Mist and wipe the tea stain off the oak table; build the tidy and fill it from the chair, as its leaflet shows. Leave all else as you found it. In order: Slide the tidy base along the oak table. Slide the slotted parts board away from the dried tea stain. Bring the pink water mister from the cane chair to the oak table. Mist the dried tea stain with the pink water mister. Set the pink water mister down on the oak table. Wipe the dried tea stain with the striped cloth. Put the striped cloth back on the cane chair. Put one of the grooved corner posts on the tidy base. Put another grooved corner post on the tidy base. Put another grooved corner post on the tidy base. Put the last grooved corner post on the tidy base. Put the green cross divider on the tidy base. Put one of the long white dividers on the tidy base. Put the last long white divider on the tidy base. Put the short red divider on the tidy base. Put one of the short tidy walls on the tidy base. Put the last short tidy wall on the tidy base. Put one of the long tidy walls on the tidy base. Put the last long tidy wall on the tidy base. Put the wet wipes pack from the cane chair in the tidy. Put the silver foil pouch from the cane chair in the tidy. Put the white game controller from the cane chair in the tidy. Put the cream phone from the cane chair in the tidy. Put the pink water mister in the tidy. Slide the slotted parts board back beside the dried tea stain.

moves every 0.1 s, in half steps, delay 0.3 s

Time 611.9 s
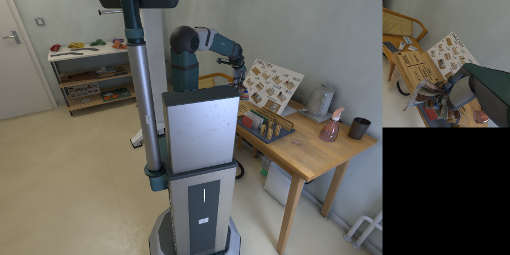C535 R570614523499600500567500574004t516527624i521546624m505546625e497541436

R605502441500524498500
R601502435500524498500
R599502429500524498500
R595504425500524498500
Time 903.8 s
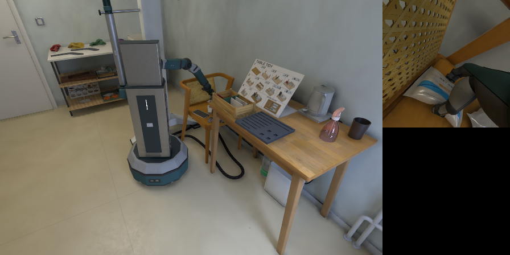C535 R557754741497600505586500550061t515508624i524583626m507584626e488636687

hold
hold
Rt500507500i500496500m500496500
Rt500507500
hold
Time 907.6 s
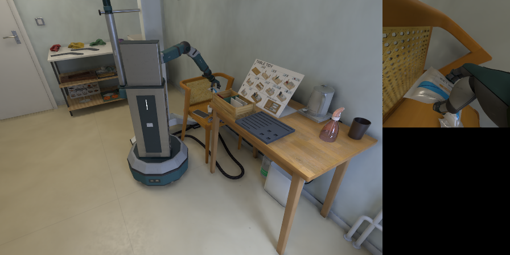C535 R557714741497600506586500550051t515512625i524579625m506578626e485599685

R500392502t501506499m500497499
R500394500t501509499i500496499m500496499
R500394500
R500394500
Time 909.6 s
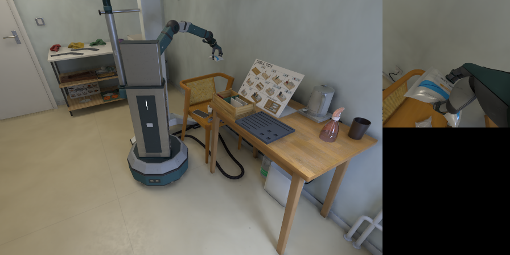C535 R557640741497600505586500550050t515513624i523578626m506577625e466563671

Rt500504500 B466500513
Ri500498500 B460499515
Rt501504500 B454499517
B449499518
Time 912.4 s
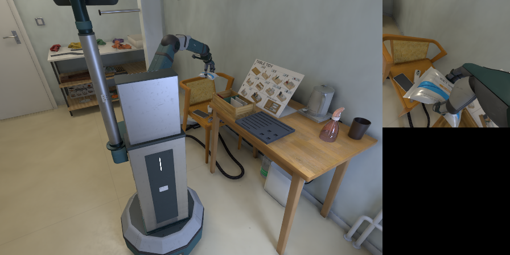C535 R532639626495600504561500580052t515512625i524579626m507578626e474564527

R498500502t500504500i500498500
hold
hold
Rt500506500i500497500
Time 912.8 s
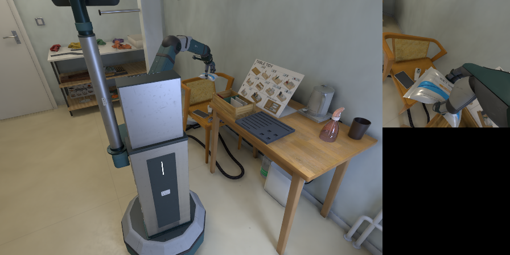C535 R532639623495600504560500580052t515511625i524578626m507578625e476564523

Rt501509499i499496499m499496499
Rt501510499
Rt500508499
Rt500505500m500497500
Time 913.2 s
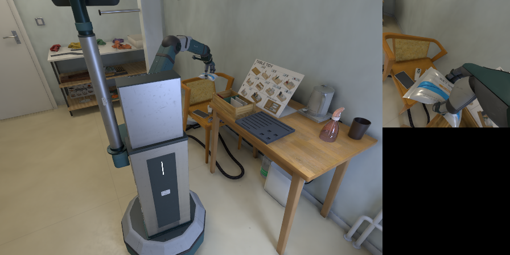C535 R532639623495600504560500580052t515511625i524578626m507578625e475564523

Rt500504500i500498500m500498500
Rt500503500
hold
Rt500503500i500498500m500498500
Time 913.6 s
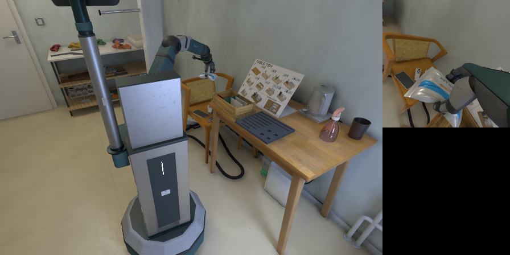C535 R532639623495600504560500580049t515513625i523578625m506577625e475564523

R522504482500504500500
R552510457500512500500i500499500m500499500
R573512439500516500500i500498500
R577514435500516500500t501506500m500497499
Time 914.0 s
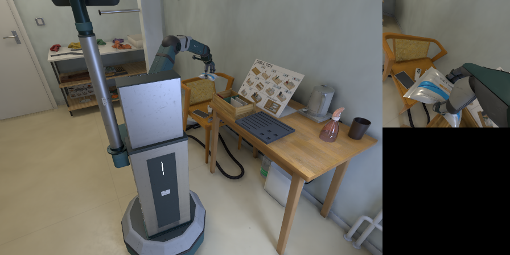C535 R533640622495600504561500580052t515511625i523578625m506578626e476563523

R575514435500516500500t501507500i500496500
R575514433500518500500t501508499m500496499
R575514429500518500500
R573514427500518500500t500506500i500497500
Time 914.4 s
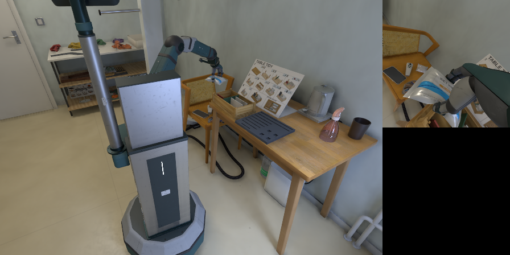C535 R546643611495600504568500573052t515511625i524579625m506578626e479563520

R571514425500516500500t500504500i500498500m500498500
R569514423500516500500t500503500
R567514421500516500500
R565514421500518500500
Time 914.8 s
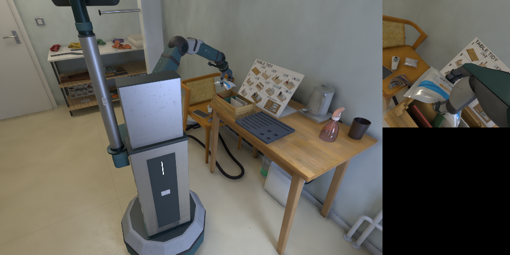C535 R563646595495600505578500562051t515512625i524578626m507577626e486563514

R563514419500518500500t500504500i500498500
R563514419500516500500
R545510441500512500500
R522506472m500498499
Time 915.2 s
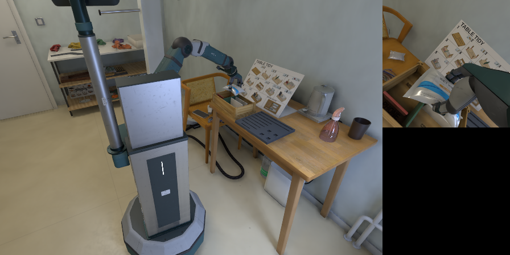C535 R575649581496600506585500553052t515511625i524578626m507578626e490563510

Rt501506499m500497499
Rt501508499i500497499
hold
Rt500506500
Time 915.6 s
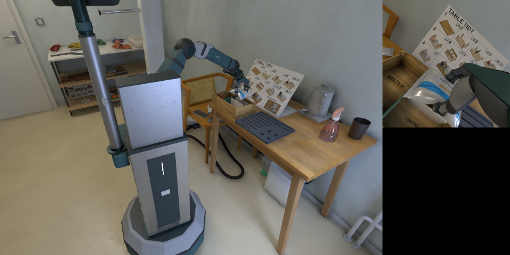C535 R582651572496600506588500547052t515511625i524579626m507578626e493564506

Rt500504500i500498500
R494512496500500500500t500503500m500498500
R484530490
R482538488500502500500
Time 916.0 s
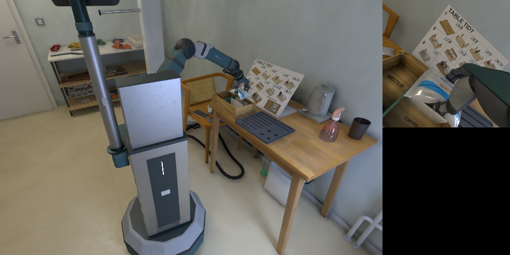C535 R583651572496600506588500547051t515512624i524578625m507577625e493564506

R488532492
R496526496
R500522498500500500500
R500514498
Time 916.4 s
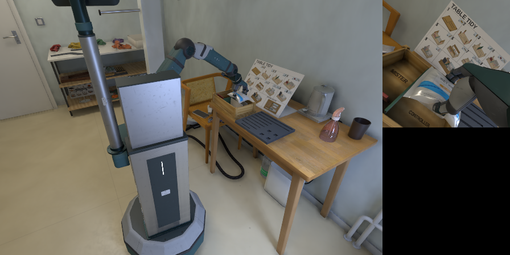C535 R580657570496600507588500547052t515511624i524579625m507578626e493564506

hold
R498500500
hold
hold
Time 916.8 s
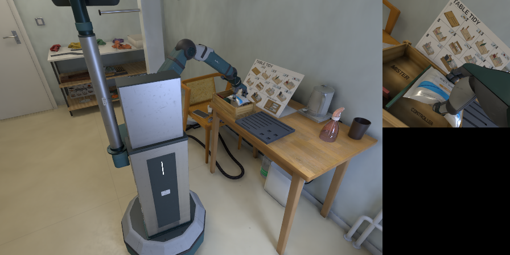C535 R580661570496600507588500547052t515511624i524579625m507578626e494565507

Rt500503500i499499500m500499499
Rt500495502i500507502m500508501
Rt500484501i500520501m500521501
Rt501480499i500523499m500526500
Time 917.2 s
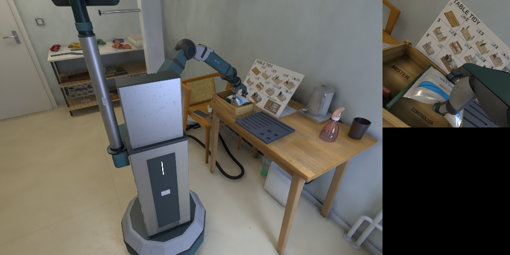C535 R580661570496600507588500547052t515511624i524579625m507578626e494565507

R500500500t501483497i499516497m500520498
Rt500491497i499509497m500510498
Rt500497499i500504499
hold
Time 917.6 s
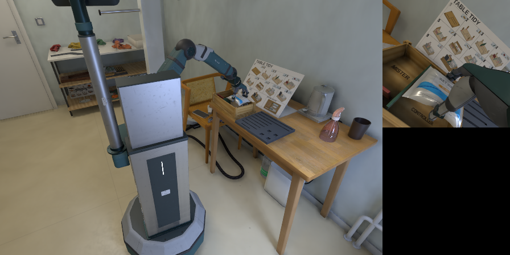C535 R580661570496600507588500547096t515491624i524602625m507604626e494565507

hold
hold
hold
hold
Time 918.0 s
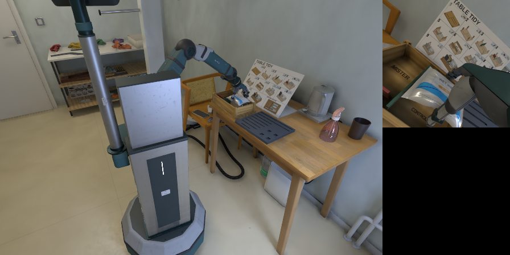C535 R580661570496600507588500547096t515488623i524606624m507607625e494565507

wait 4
R500498500502500498500t500502501i500497501m499498500
R494494496510500484500t500510501i500492501m499494500
R488490492520500470500t500509501
R484486490526500462500t500505501i500494500m500494500
R484488490526500462500t500502501i500495500m500494500
R482492490526500462500i500494500m500495500
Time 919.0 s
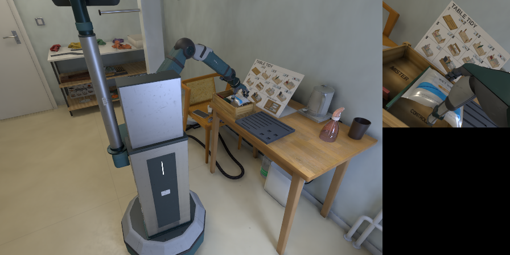C535 R579660569504599511588492547095t515492624i524600625m506603625e493563506

R482494490528500460500t500500499i500495500m500495500
R480496490528500460500t500501499i500495500m500495500
R480500490526500462500t500502499i500495500m500495500
R482502490526500462500t500504500i500495500m500495500
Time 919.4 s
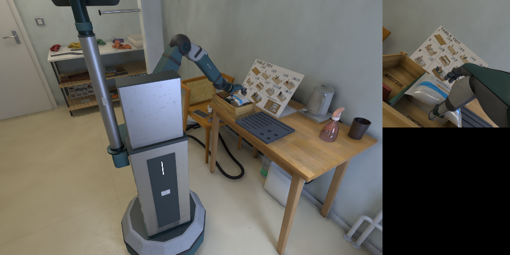C535 R576657568534589532579455541082t515497625i524592625m506596625e488559503

R486506492526500462500t500505500i500495500m500495500
R490510494522500468500t500505500i500495500m500495500
R492512496516500476500t500505500i500495500m500495500
R498510500t500505500i500495500m500495500
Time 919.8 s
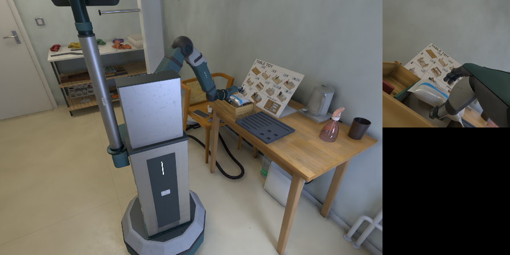C535 R574656566553571545565431532074t515500624i524587625m506590625e491561505

R504508504504500496500t500505500i500495500m500495500
R508508504t500504500i500495500m500495500
R508506504t500505500i500495500m501495500
R508506504t500505500i500495500m501495500
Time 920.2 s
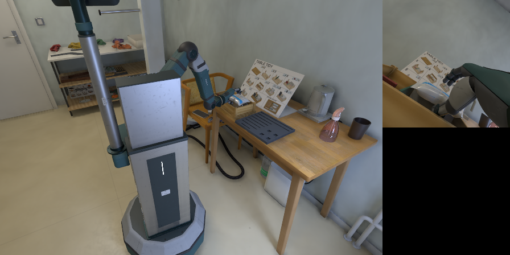C535 R573657566563559551555420524060t516507624i524580625m506583625e497569509

R508506504t500505500i500495500m500495500
R506506504t500505500i500495500m500495500
R506504504t500505500i500495500m500495500
R506504502t500505500i500495500m500495500
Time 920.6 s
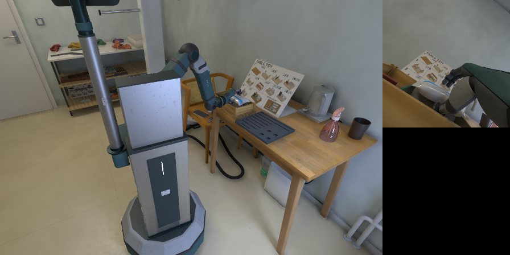C535 R575659567563558551555420524048t516512624i524574625m507577625e498570510

R504506502t500505500i500495500m500495500
R502506500t500505500i500495500m500495500
R500506500t500505500i500495500m500495500
Rt500505500i500495500m500495500
